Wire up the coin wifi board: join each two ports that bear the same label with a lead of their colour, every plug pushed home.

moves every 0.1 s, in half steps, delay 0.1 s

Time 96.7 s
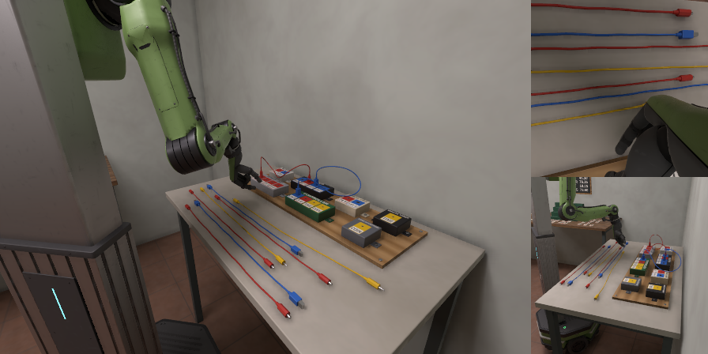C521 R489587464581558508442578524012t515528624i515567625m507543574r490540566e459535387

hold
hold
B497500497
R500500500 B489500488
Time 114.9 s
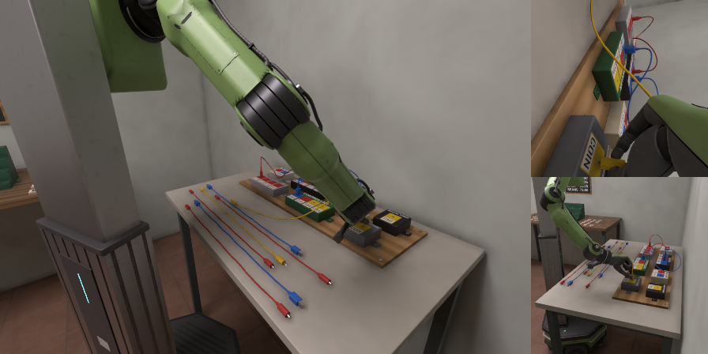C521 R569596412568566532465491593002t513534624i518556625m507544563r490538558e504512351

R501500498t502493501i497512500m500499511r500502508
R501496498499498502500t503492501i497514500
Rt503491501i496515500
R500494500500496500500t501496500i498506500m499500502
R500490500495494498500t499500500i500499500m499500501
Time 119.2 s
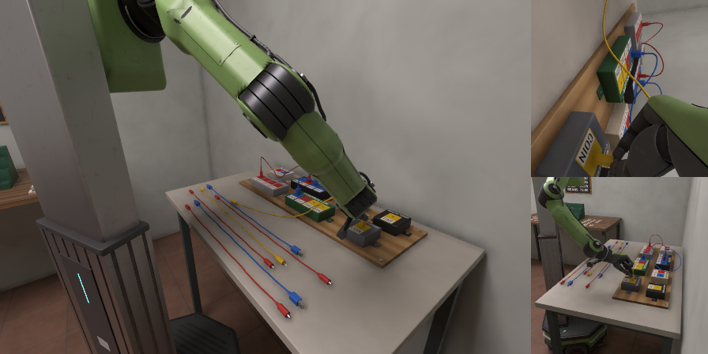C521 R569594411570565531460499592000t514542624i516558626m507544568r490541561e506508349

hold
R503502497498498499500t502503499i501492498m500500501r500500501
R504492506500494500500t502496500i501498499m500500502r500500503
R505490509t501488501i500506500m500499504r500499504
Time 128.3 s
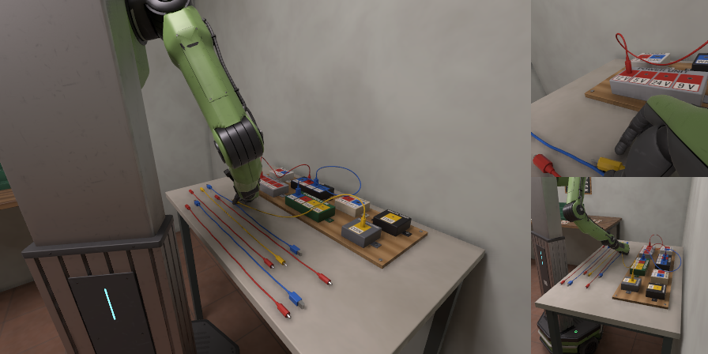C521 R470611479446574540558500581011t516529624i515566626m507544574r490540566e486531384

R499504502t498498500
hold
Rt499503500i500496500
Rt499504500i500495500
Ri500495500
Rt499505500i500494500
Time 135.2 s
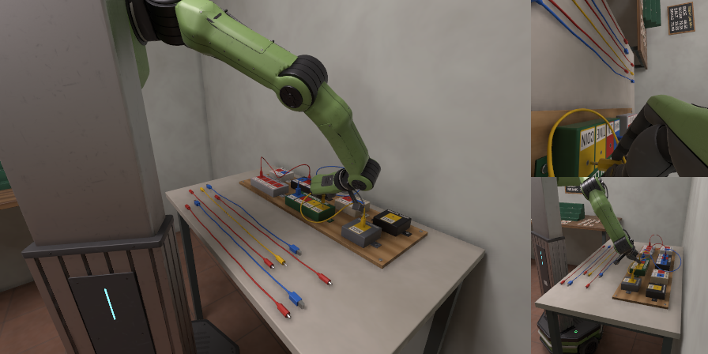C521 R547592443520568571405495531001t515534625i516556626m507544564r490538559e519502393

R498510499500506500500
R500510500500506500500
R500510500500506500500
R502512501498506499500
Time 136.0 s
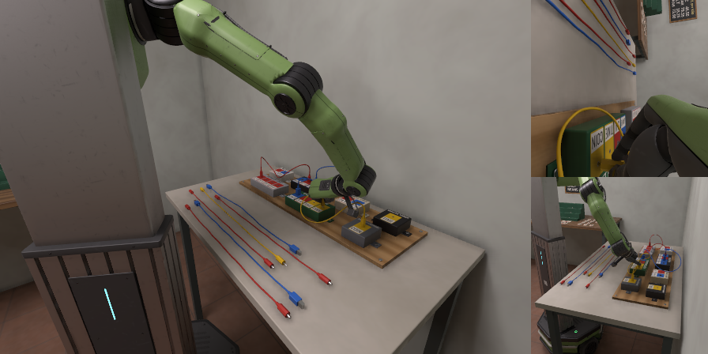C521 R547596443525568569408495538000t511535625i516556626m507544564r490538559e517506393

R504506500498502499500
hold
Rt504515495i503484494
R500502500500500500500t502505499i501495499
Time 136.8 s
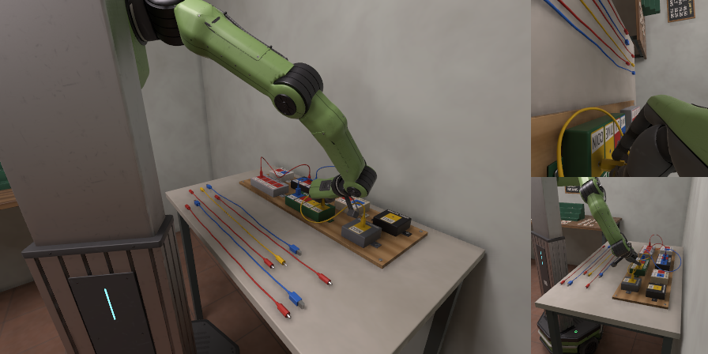C521 R547596443524568569408494538003t510533625i516558627m507544564r490538559e517505393

R502482505499488493500t502491500i499511499m500499504r500501503
R501478507499484493500t503495500i499508499m500500504r500501504
R501480507498484495500t504498500i500505499m500500504r500501504
R500486504r500502504
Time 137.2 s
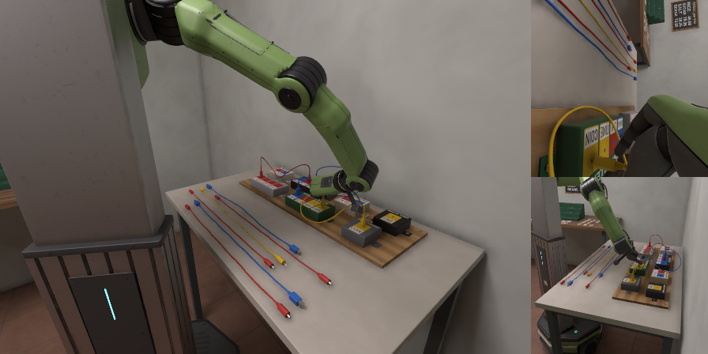C521 R547593444521568570405498531014t512526625i515566626m507543567r490538561e520502393

Ri500499500m499500502r500502504
Rm499500502
hold
Rt500505500i500496500m500500505
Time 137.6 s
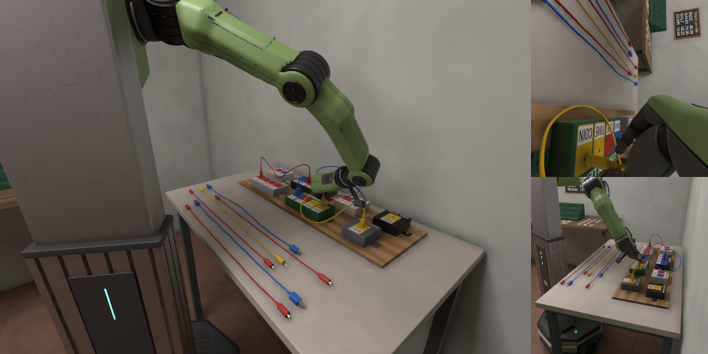C521 R547591445519568571404499527013t515527625i515567625m506543570r490540566e521500394

R500504500t500506500i500495500
R500506500498502499500t500506500i500494500
Rt500506500i500494500
R500500500501502498500t501505500i501494500
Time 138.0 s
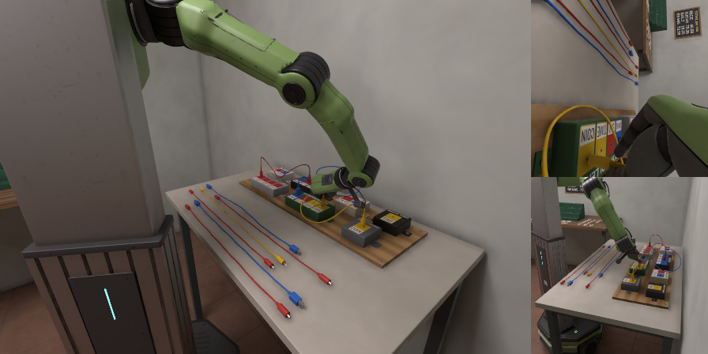C521 R547592445519568570404499527005t515533625i515562626m506543574r490540566e521500394

Rt500505500i501494500
Rt500506500i501494500
Rt500501500i501494500
Rt501506498i501494498m500500499r500500499
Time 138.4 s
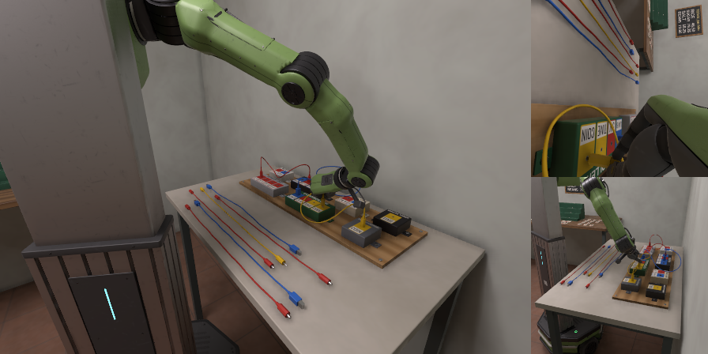C521 R547592445520568571404500528000t515537625i516556627m506543574r490540566e521500394

Rt502512495i502489495m500500497r500500497
Rt502518493i502485493
Rt502517494m500500497r500500497
R499502497t501511497i502490497m500500497r500500497
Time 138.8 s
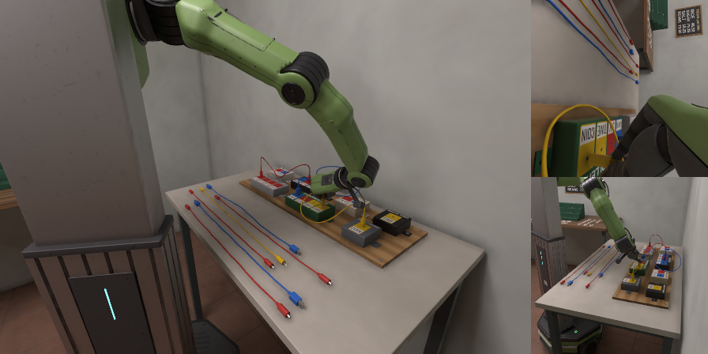C521 R547592445520568571404500528000t515538624i516555625m506544572r490540563e521500394

R499504497500502500500t501509497i502491497m500500497
R502506496500504500500t501510497i502490497m500500497r500500497
R503508497500506500500t502512496i502487496m500500497r500501497
R503512497498506499500t502514496i502486495m500500497
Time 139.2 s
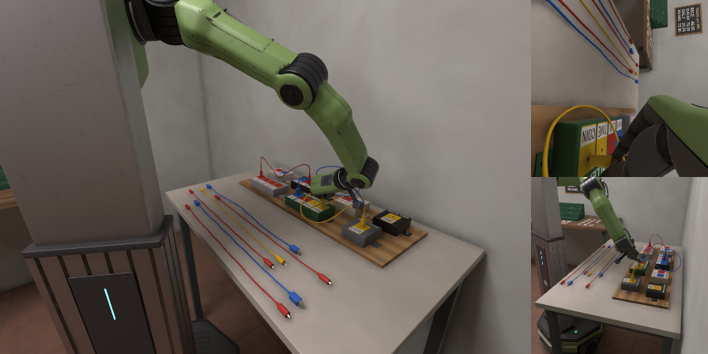C521 R547592444521567571404499530000t513539624i516556626m506544568r490541560e520501394

R505514498498506499500t503515495i503484494m500500497r500501497
R507516499498506499500t503512496i502485495m500500497r500501498
Rt503507498i502490497m500501499r500501499
Rm500500501r500500502
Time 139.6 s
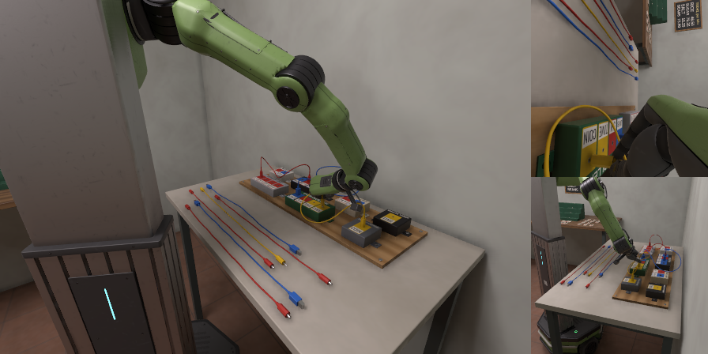C521 R547593444523567570405499532000t512540624i516558627m506544565r490542557e519502393

Rm500500503r500499503
Rr500499503
hold
R509514500496504498500
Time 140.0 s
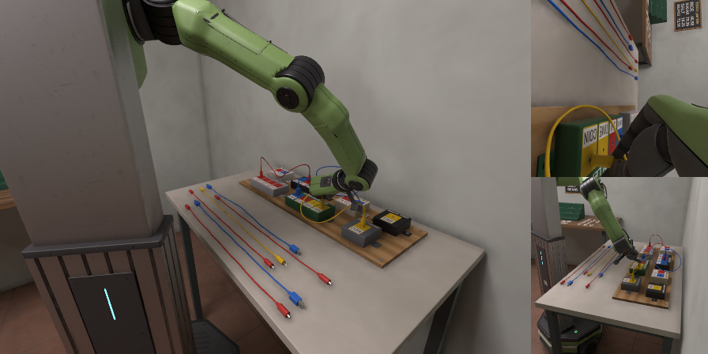C521 R547593444523567571405499532000t512540624i516558627m506544567r490541560e519503393

R510514498
R512514497496504498500
R512514497496504498500
hold
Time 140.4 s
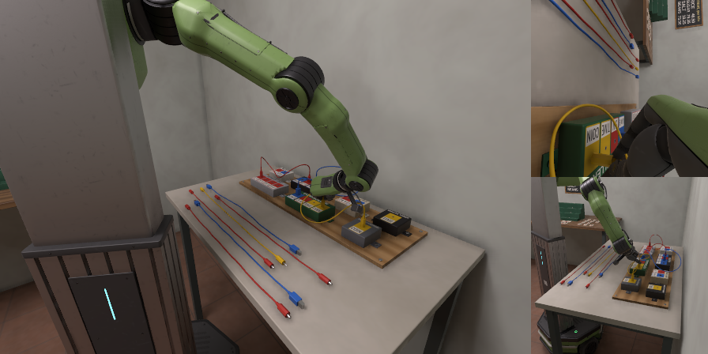C521 R548594444524568570406499533000t514540624i516558627m506544568r490541560e519503393

hold
hold
R502502501498496499500m500500501r500500501
R498494504500492500500t502502499i501493498m500500502r500500502
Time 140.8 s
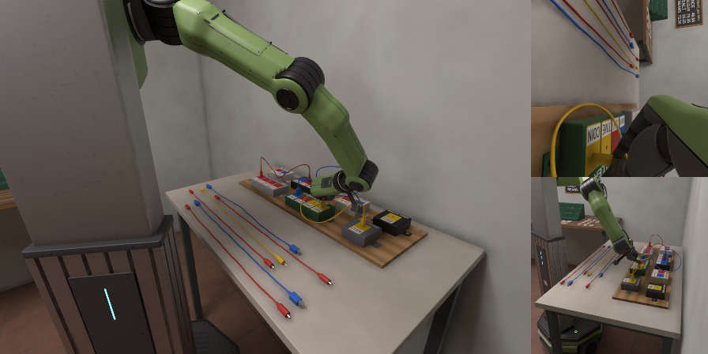C521 R548593444524568570405499533000t514540624i516558627m506544568r490541560e519503393

R496492505500492500500t501494500i500502499m500499504r500499504
R494490504500492500500t500489500i499508499m500500505r500499505
R495486498500492500500t499489500i499510499m500499504
R495482491500490500500m500500502
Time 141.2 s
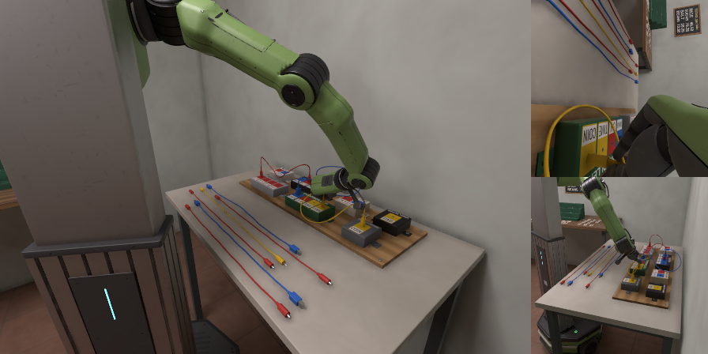C521 R547592444520568571404499528005t515532624i516561625m506544572r490540565e520501394

R497474488499486502500t500497500m500500501
R497464483499482506500
R487438476490480526500
R470418475480480548500
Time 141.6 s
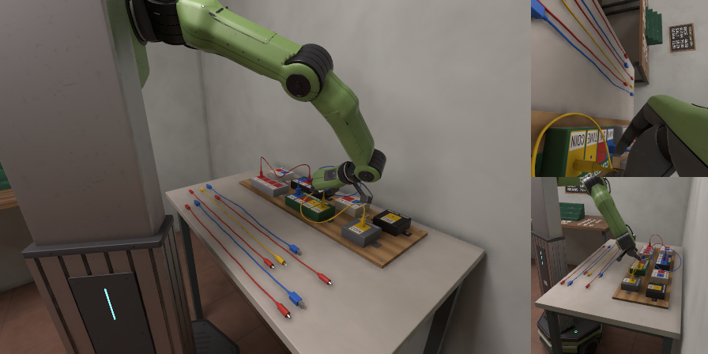C521 R546586441510569572402495517013t515527625i515566625m506544574r490540566e523496394

R441434500475490559500
R413468531475500559500
R400498556477510551500
R399516568479516541500
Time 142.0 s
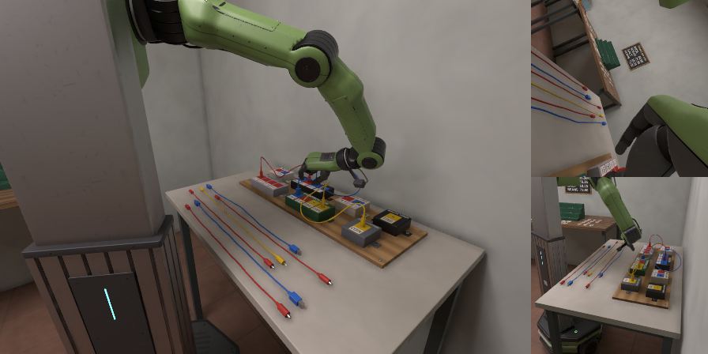C521 R531575443476577559410460517013t515527625i515566625m506544574r490540566e526490398

R402524572481520533500
R404524575480524528500
R405522578479526526500
R405518580478528525500
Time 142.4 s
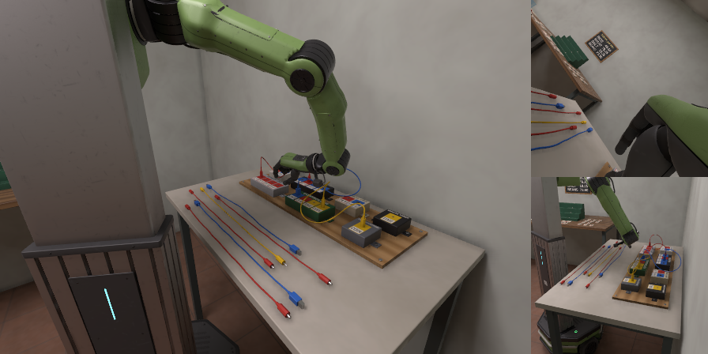C521 R507581460466579551428443540013t515527625i515566625m506544574r490540566e524496397

R404514581475532526500
R405508580472536527500
R404502577471540531500
R403494574471544531500
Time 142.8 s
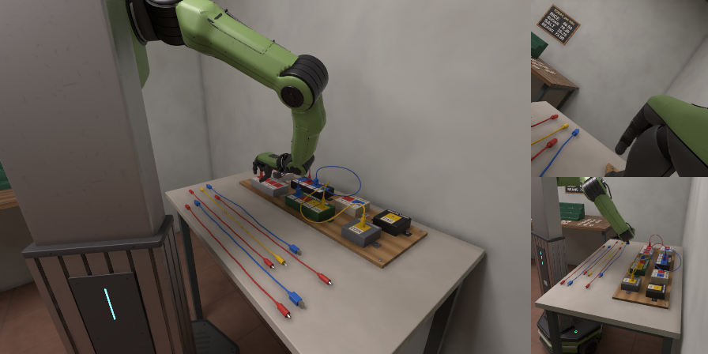C521 R489582474462581545450441564013t515527625i515566625m506544574r490540566e520501395

R404484571471546531500
R408474566473546531500
R413466561474546532500
R422460557477546531500
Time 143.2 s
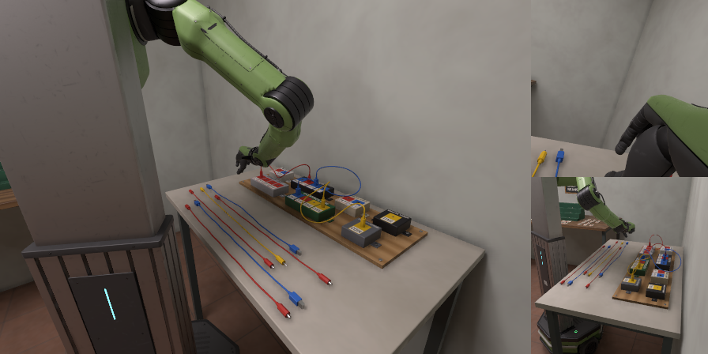C521 R467577491456580541493452587013t515527625i515566625m506544574r490540566e509515390

R431456550478546529500
R443458544479544526500
R466474526486528516500
hold
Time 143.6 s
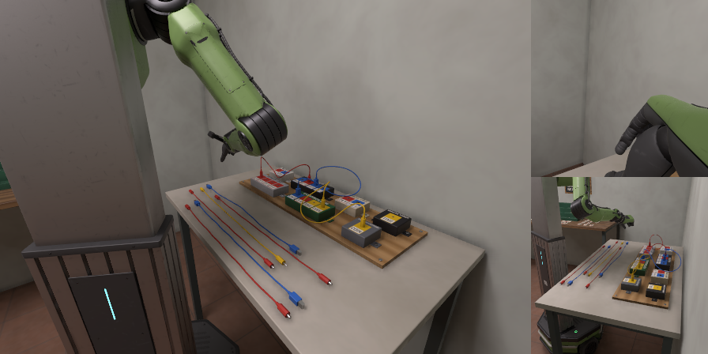C521 R455569499454578543527466590013t515527625i515566625m506544574r490540566e496526389

R500500500
R503502499500500500500
hold
hold
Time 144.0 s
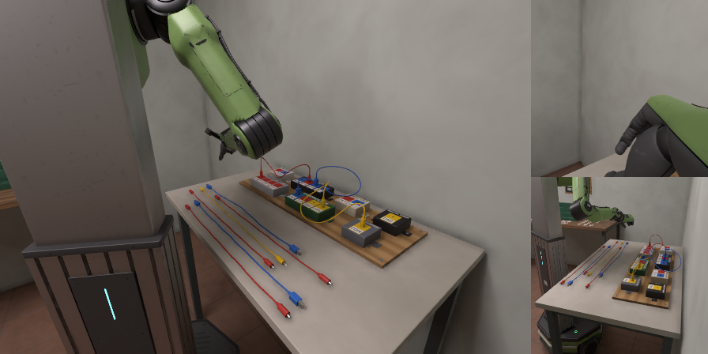C521 R455569499454578543528467590013t515527625i515566625m506544574r490540566e496527389

R497506501e500508500
R500520500e500522500
R500536500e500536500
R500548500e496546498
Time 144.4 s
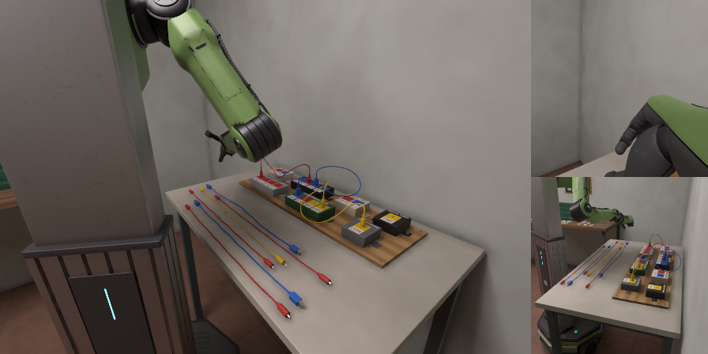C521 R455573499455578543528466590013t515527625i515566625m506544574r490540566e496531389

R500558500e490552498
R499554502e492550499
R499550502e496548498
R500546500e500546500
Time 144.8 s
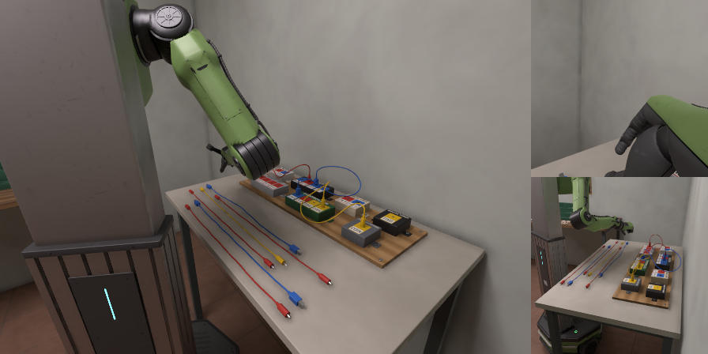C521 R455583499455578544528466590013t515527625i515566625m506544574r490540566e494539389

R500544500e500544500
R500544500e500544500
R500546500e500544500
R500542500e502544501
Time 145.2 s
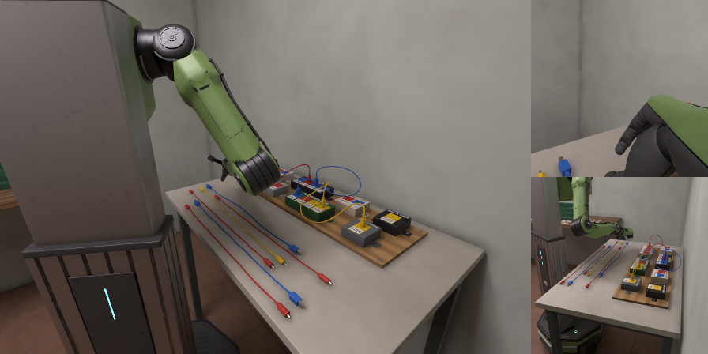C521 R455594499455578543528466590013t515527625i515566625m506544574r490540566e495551389

R500532500e508538501
R500518500e508524501
Re504510502
R498500499
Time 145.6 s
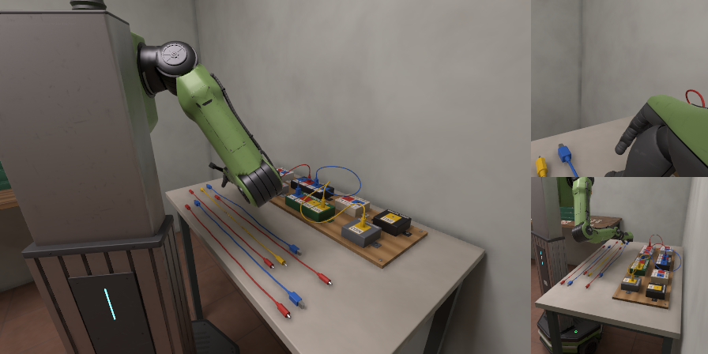C521 R455599500454578543528467590013t515527625i515566625m506544574r490540566e496557389

hold
hold
hold
R486484507498506504500
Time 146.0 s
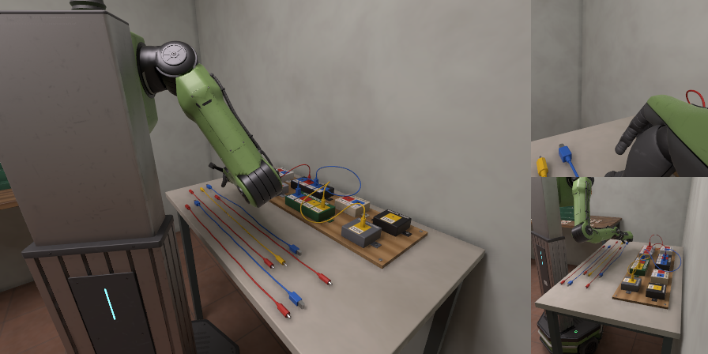C521 R455599499455578543528466590013t515527625i515566625m506544574r490540566e496557389

R469466515498512510500
R453454527495520515500
R441452537494526519500
R434468545490526522500
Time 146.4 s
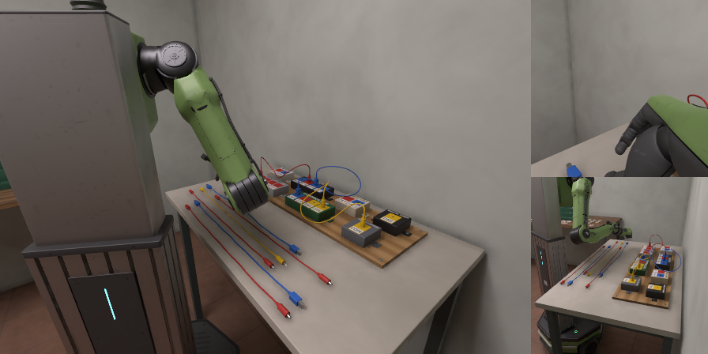C521 R446590505453575547543473586013t515527625i515566625m506544574r490540566e481566391

R433494546485522524500
R441534537479516521500
R457566522477512518500
R478574510479508512500
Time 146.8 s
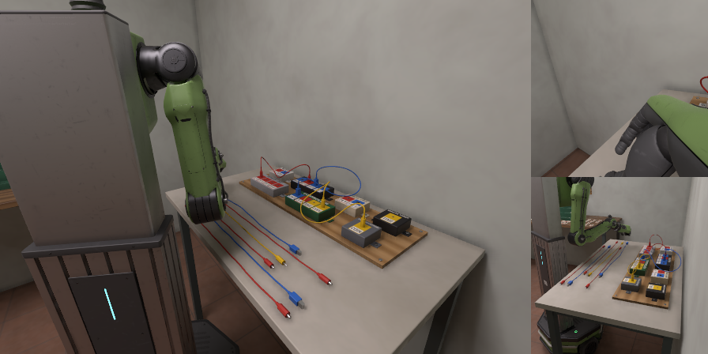C521 R434596512448573543557492582013t515527625i515566625m506544574r490540566e457575399

R493562501485506509500
R498536499
hold
hold
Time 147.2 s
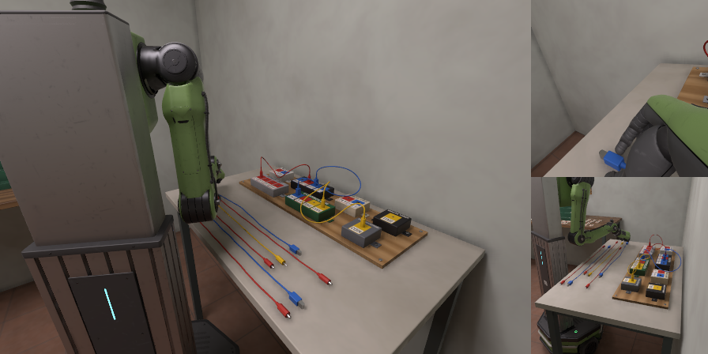C521 R432604513446574540559500581013t515527625i515566625m506544574r490540566e454575400

hold
R503508512
R504516524500502500500
R505520528
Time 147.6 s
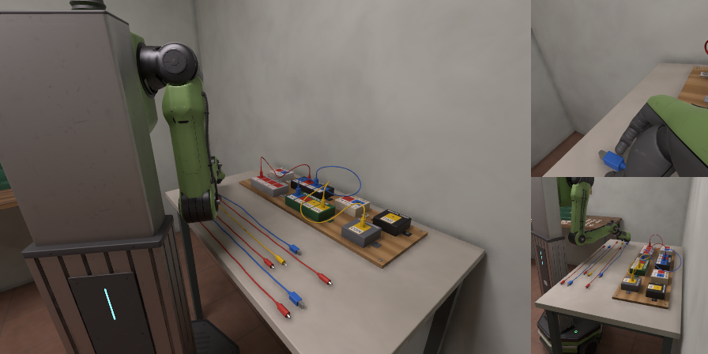C521 R433605514446574540559500580013t515527625i515566625m506544574r490540566e455575401

R504520526
R501520516
R501520507
R502518501
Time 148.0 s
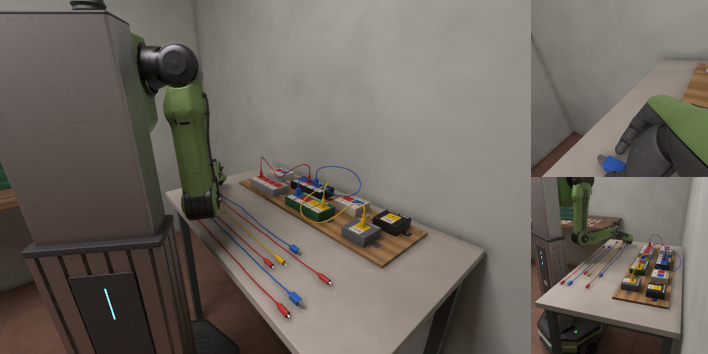C521 R433610519446574540560500580013t515527625i515566625m506544574r490540566e455576406

R501512498
R500508500
R500508500
hold
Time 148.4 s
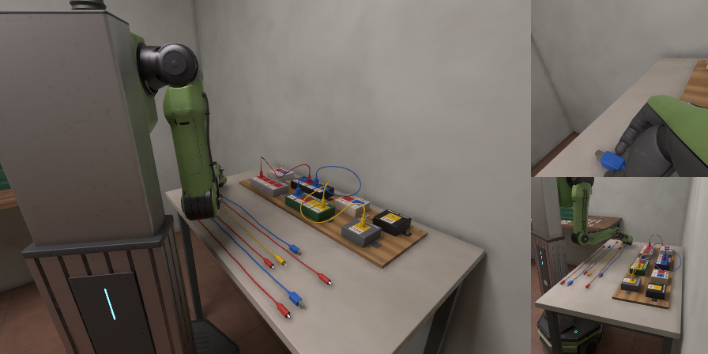C521 R433611519446574541560500580012t516528624i515566625m506544574r490540566e455576406

hold
Rt499505500i500496500
hold
Rt499506500
Rt498505500i500495500
Rt498505500
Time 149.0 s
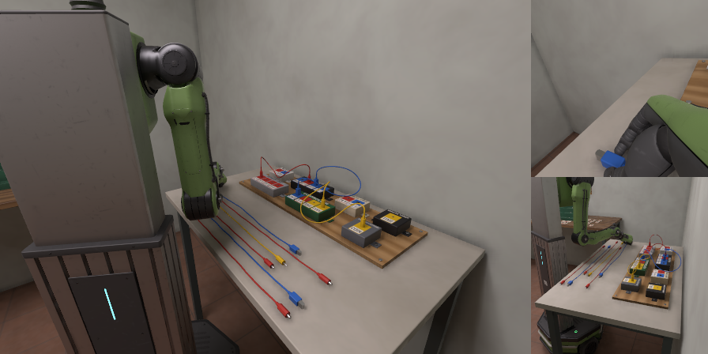C521 R433611519446574541560499580007t517532625i515564625m506544574r490540566e455576406

Rt498505500i500495500
Rt498503499i500497499
Rt500515494i503485495m500500499r500500499
Rt502528488i505473488m500500497r500500497
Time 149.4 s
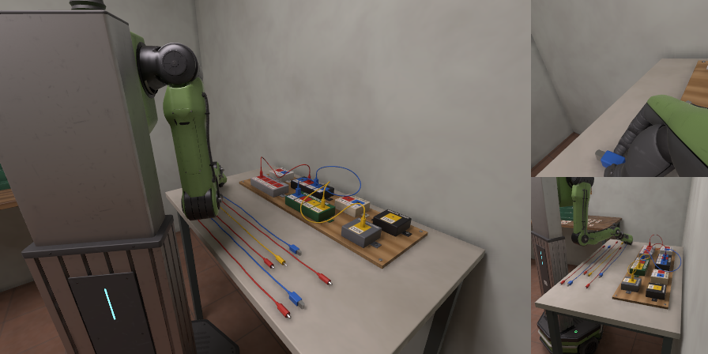C521 R433611519446574541560499580004t517534625i516562625m506544574r490540566e455576406

Rt503536481i507466482
Rt502534483m500500497r500500497
Rt503533483m500500497r500500497
Rm500500497
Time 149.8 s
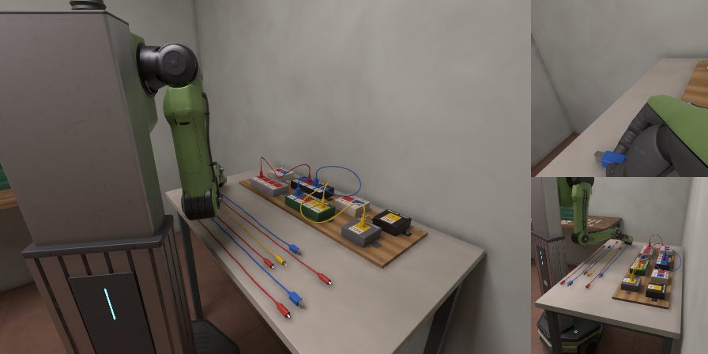C521 R433611519446574541560499580001t516537624i515561625m507544570r490540561e455576406

Rm500500497r500500497
hold
Rm500500497r500501497
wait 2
Ri506471486m500500498r500497501
hold
Rr500497501
Ri506470486
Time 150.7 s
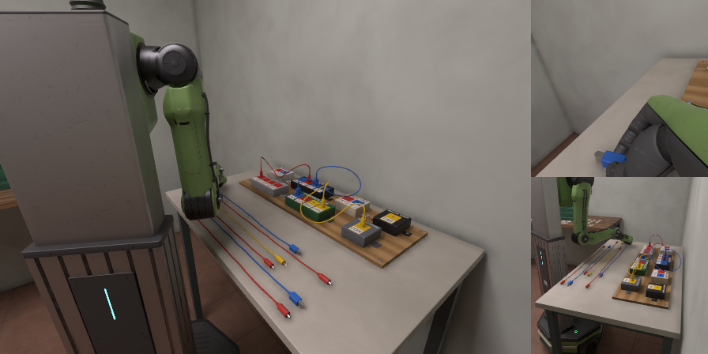C521 R433611519446574541560499580001t516537624i515561625m507544564r490538559e455576406

hold
Ri505474489
hold
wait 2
R501498498
